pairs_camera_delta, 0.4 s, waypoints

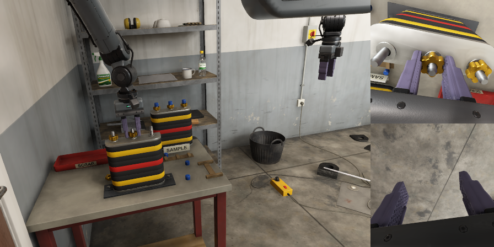R 591 -203 1072, 5 93 36, 70 -29 65, 76. L -190 34 921, 5 93 36, -96 14 -23, 32. Base. Camera 573, -5 -93 -36

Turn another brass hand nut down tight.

R: position x=+0 y=+0 z=+0 | L: position x=+0 y=+0 z=+0 rotation rx=+2.9 ry=+49.9 rz=+19.1 grip=-10
